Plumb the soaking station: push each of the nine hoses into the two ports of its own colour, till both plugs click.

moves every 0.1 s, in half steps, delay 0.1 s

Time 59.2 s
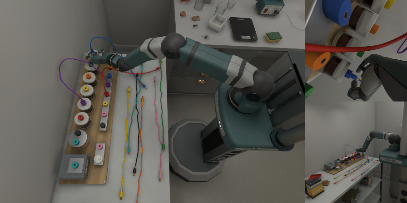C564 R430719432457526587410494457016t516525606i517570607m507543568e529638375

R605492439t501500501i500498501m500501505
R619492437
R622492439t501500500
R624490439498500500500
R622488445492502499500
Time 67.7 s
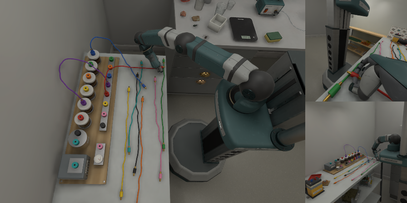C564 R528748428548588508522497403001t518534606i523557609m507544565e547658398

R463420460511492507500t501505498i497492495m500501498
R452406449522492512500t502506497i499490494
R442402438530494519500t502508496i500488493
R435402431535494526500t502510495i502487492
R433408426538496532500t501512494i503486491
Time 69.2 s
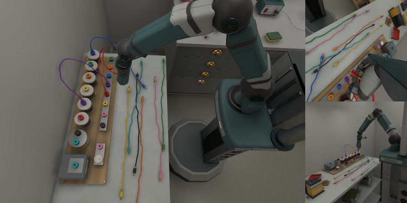C564 R472688374473572564489564424002t518534606i519557608m507545563e554578349

R414442406496502553500
R412448406492502551500
R410456404488502552500
R406466405484502552500
R402488407482502553500
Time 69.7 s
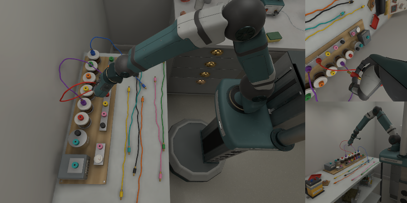C564 R448674350445556562460547421002t518534606i519557608m507545563e557575339

R401514413480502553500
R414560436480502549500
R431598460479504543500
R449626480484504532500
R463634490489502524500
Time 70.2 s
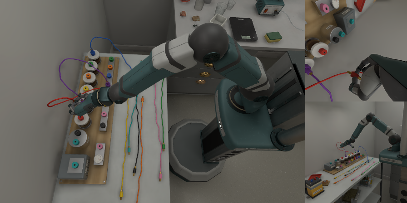C564 R426685334427540555445512418002t518534606i519557608m507545563e541589334

R473622497493502513500
R482604500
R490580501
R496558498t503513494i502485491
R500532498t503508496i501489493
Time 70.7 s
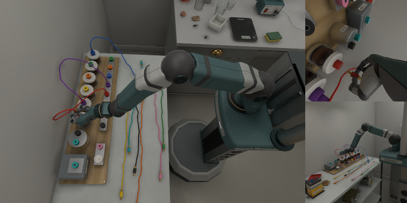C564 R420711334424536555443505418002t518534606i519557608m507545563e526613333

Rt503505498i501492495m500501499
Ri502492496m500501500
Rt500505498
R500502500502500500500
R502504500507498493500
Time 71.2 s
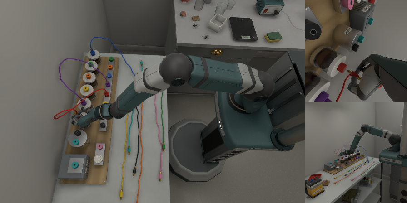C564 R420713334424536555443505418003t520534606i519558609m507546562e525617332

R504506500512494486500
R504508498510496487500
R502514500505498493500
R500516500
R500516502
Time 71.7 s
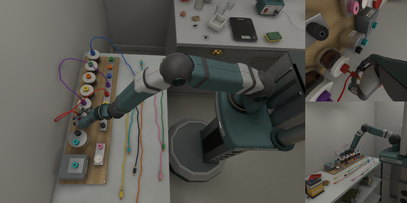C564 R421716333425538555446515417003t520534606i519558609m507546562e525616332

R502512502t501506497i501490494
Rt501508496i501489493
Rt501510495i502488492
R500502500t501511495i503487492
Rt500513494i503485491
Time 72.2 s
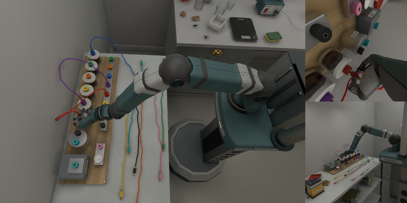C564 R421717333425538555446515417003t520534606i519557608m507546562e525618332

Rt500514493i503484490
R502506502t501514493
R504514503
R504520503
R504524503
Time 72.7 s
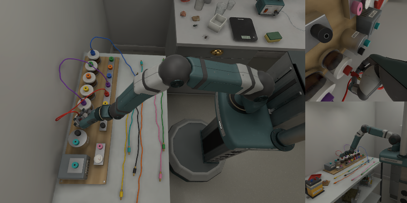C564 R421718333425537555446514417002t520534605i519557608m507546562e525618332

R505530505
R505530505
R505528505t501514493
R505522505
hold
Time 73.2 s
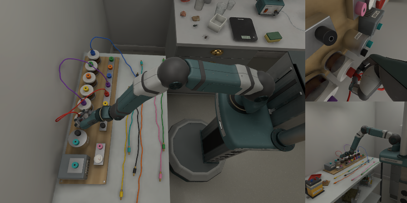C564 R421721334425537555446514417002t518535605i518558608m507546562e524621332

hold
R502508502t501509496i502489494
R500498500t500502499i500497499
Rt500498500i500501500
R502498500t500496502i500503500
R516496496t499493500i499507499m500500501
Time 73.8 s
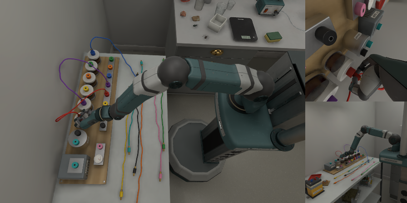C564 R421721334426538555446515417004t518534605i518560609m507546562e524620332

R534494494500498500500t499491500i499510498m500499505
R557492491t499495500i499509498m500499506
R577492491500498500500i500503500m500500506
R602492496m500500506
R623492501500498500500i500498501m500499505
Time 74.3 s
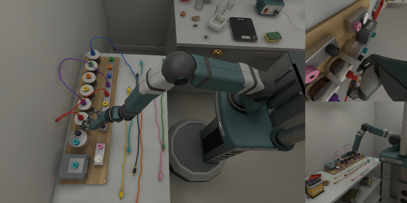C564 R435719331425538554447515416017t517526606i517570607m507545569e526613331

R636490508m500499504
R638488510498500500500i500499500
R625486515489506491500
R607484521476516481500
R578486527465524474500
